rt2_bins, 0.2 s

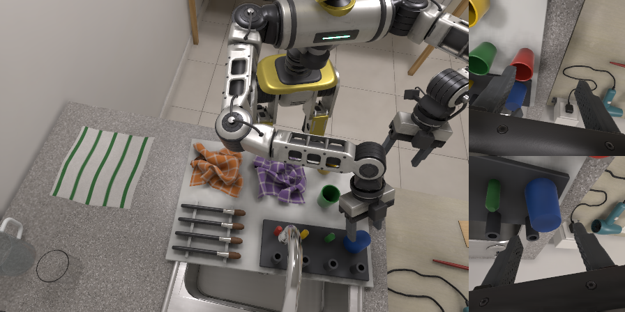R 579 -21 294, 48 15 -86, -25 97 3, 62. L 429 101 348, 25 -9 -96, 35 94 0, 73. Base. Camera 702 -379 1011, -45 10 -89, 16 99 3

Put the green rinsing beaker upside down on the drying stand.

0 120 121 136 148 130 125 111 128 128 128 128 128 128 87 128 128 128
